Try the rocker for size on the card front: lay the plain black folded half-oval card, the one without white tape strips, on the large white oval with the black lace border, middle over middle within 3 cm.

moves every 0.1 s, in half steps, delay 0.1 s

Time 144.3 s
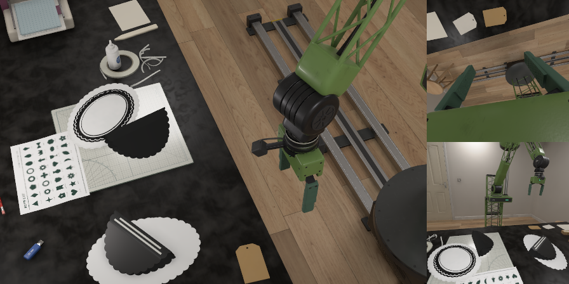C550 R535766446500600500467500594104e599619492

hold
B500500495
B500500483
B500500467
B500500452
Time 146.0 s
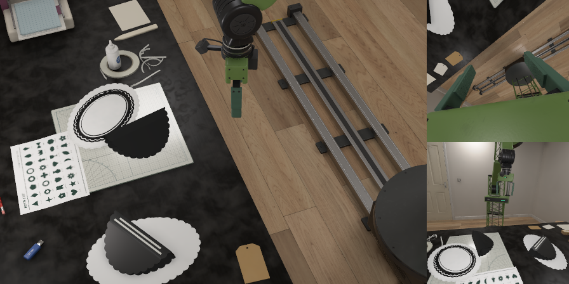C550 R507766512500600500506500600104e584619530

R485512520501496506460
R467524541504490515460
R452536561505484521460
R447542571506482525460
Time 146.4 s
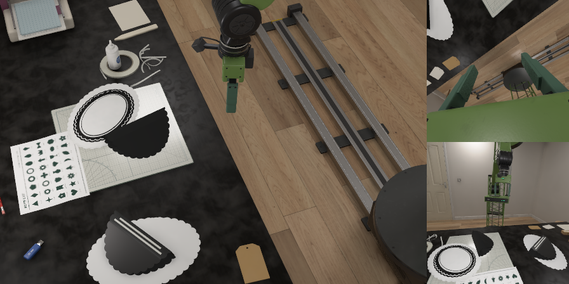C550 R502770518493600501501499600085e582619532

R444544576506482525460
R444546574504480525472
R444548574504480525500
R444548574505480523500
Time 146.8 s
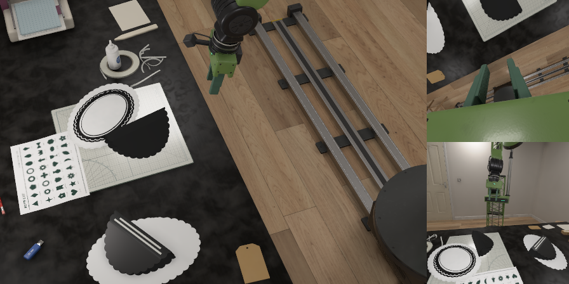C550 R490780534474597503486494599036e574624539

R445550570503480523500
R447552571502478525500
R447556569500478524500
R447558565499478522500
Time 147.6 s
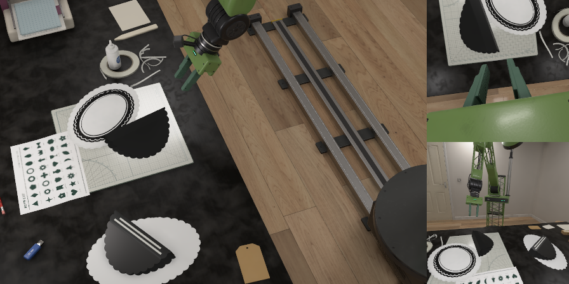C550 R468806562445583488458485589036e549645563

R477560519495480517500
R487548508494486511500
R496528501
R500510500498498502500
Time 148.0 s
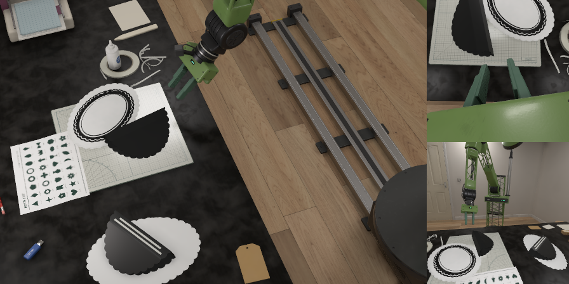C550 R463818566439576478448483584036e538659573

hold
hold
R493514493496498510500
R486528484491496517500
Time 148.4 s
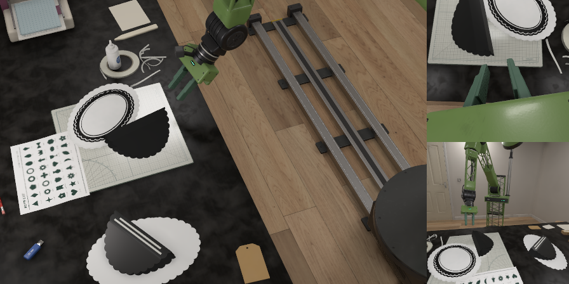C550 R463818565438575477448483584036e537660574

R477536480489496519500
R471530477489496521500
R469526479489496519500
R471522481490496515500
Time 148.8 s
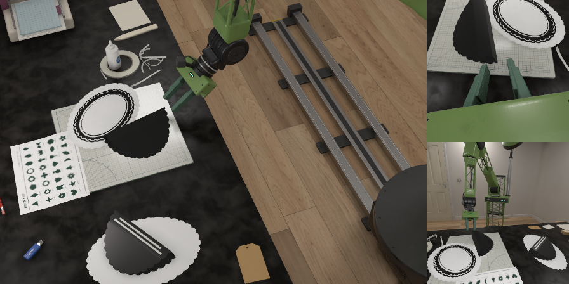C550 R458825561429563469448482583036e530671576

R478512484492498511500
R483508489497500508500
R491502495
hold
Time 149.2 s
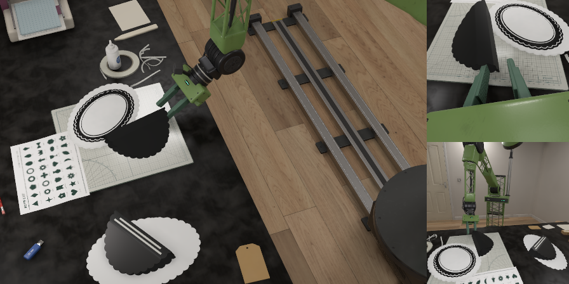C550 R453828558425557466448482583036e525679576

hold
R500500500498500500464
hold
hold
hold
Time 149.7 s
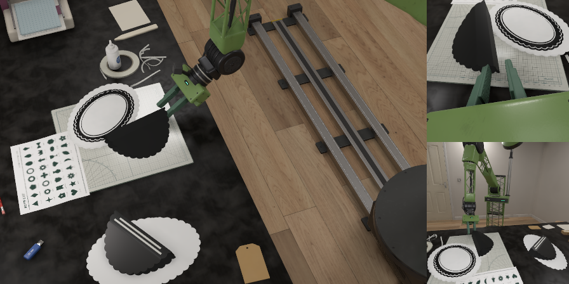C550 R453828558425556465448482584023e525679576

hold
hold
hold
hold
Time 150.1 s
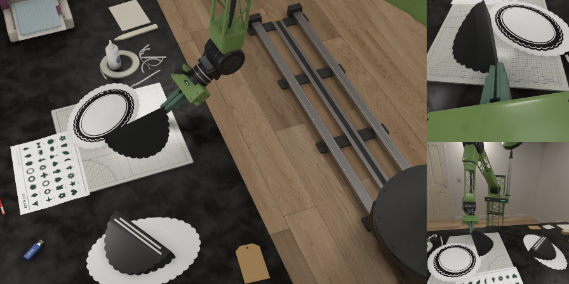C550 R453828558425556465448482584001e525679576

R500492500
R500478500
R498464502
R493454505
R489456508
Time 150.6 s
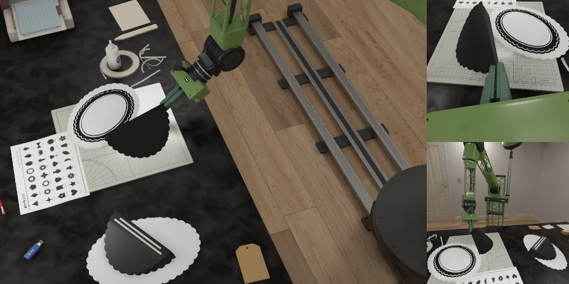C550 R453823558425556465448482584001e527675575

R488464510
R491478509
R495490505
hold
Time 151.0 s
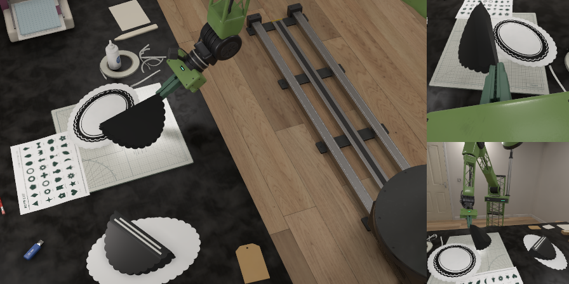C550 R451816560425557465448483584001e531669576

hold
hold
hold
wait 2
R479498515
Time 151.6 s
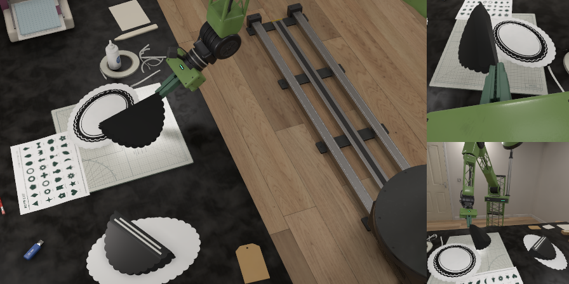C550 R450815560425556465448482584001e531669576

R459496532
R442496546
R433496552
R428502558
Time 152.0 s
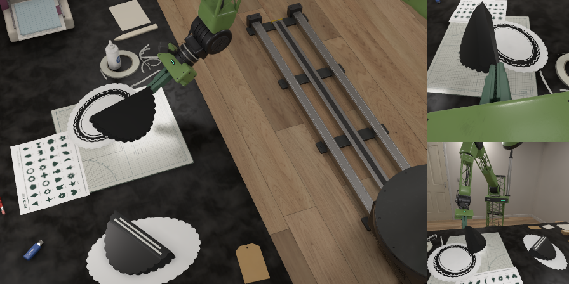C550 R442815566425556465448482584001e531671580

R431510556
R442522548
R456534538
R472540522500500502500
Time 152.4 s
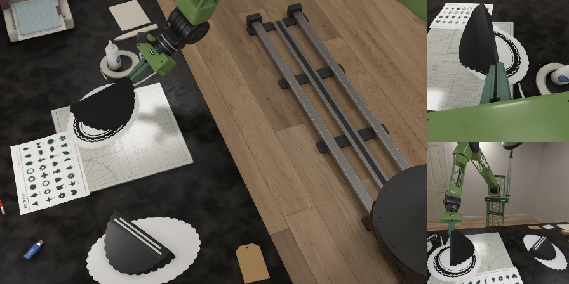C550 R428817578425557465448483583001e527679587

R489542508
R495534503
R500524502
R500512500
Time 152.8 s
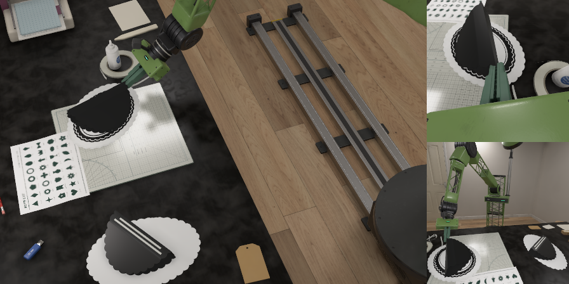C550 R424826581425556465448483583001e523688590

hold
hold
hold
R500500500500500500535
hold
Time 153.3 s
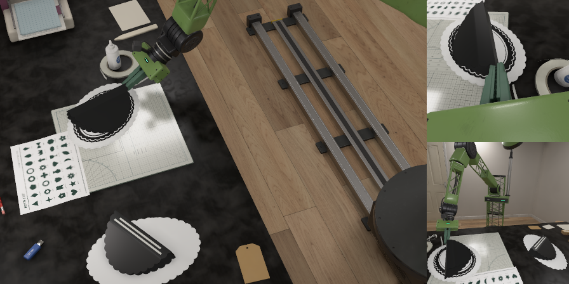C550 R424827581425556465448482583001e523689590

hold
hold
hold
hold
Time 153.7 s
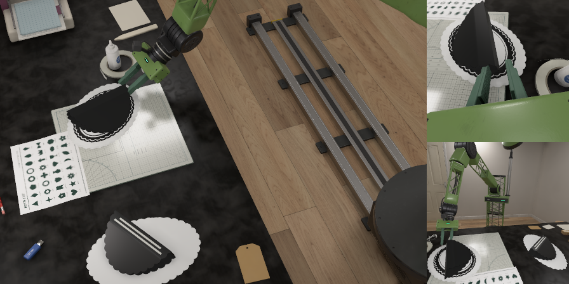C550 R424827581425556465448482583036e523689590

R511494506503500496500
R529486519505500493500
R546466529506502489500
R555444535508504485500
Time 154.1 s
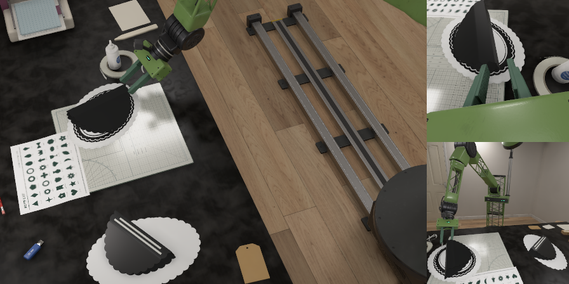C550 R427826583426558466447482583037e524686591

R554422533511504481500
R544410527513504480500
R531414521511504481500
R518424513508502485500
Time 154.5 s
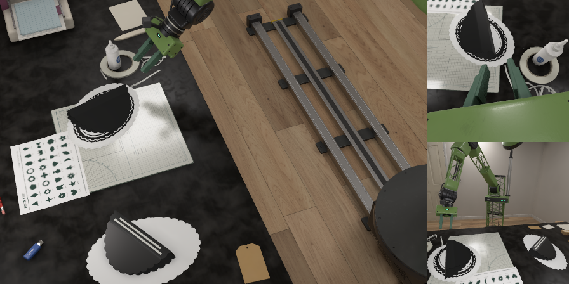C550 R438810590433570473448482583037e536667591

R509450507508502489500
R504478503
R500496500
hold
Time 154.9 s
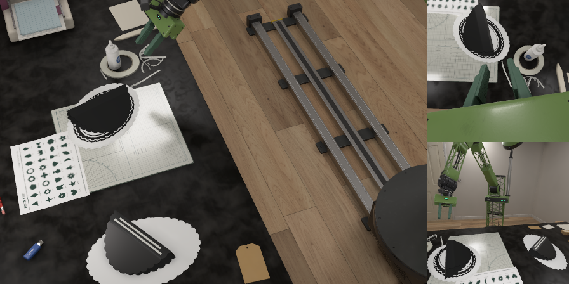C550 R441799592439576478448482583037e544656588

hold
hold
hold
R500500498
hold
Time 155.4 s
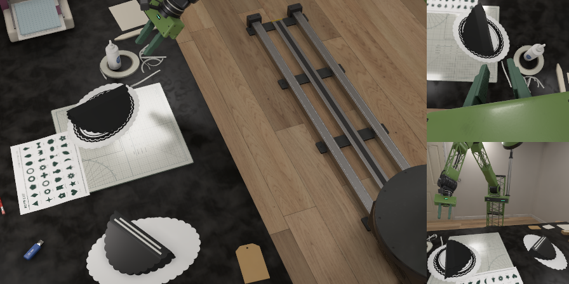C550 R441799592439576478448482583037e544656588

hold
hold
hold
hold
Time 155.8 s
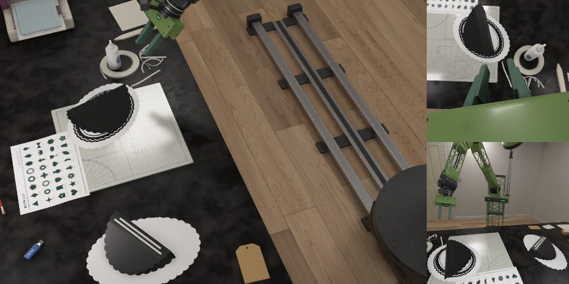C550 R441799592439576478448482583037e544656588

hold
hold
hold
hold
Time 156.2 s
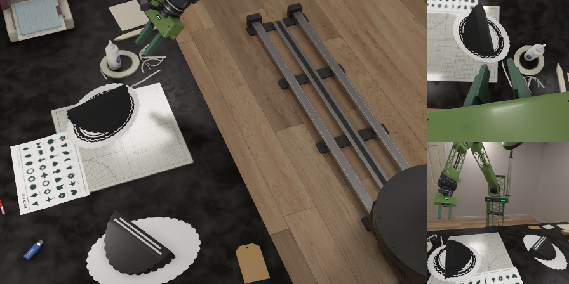C550 R441799592439576478448482583037e544656588

done
